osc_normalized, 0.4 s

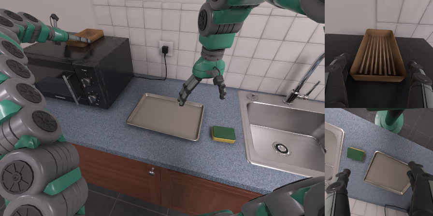R 414 -214 251, 0 0 -100, 0 100 0, 126, tips 0 -75 146, 12 74 147, -12 74 147. L 924 293 298, 80 -38 -47, -43 -90 0, 126, tips 0 75 145, 12 -74 147, -12 -74 147. Camera 32 -13 587, 72 -12 -68, -16 -99 0

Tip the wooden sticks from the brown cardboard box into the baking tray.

[0.000, 0.000, 0.000, 0.000, 0.000, 0.000, -1.00, 0.000, 0.000, 0.000, 0.000, 0.000, 0.000, 0.000, 0.000, 0.000, 0.012, -0.006, -0.018, 0.000, 0.000, 0.000, -1.00, 0.000, -0.016, 0.000, 0.000, 0.016, 0.000, 0.000, 0.016, 0.000]
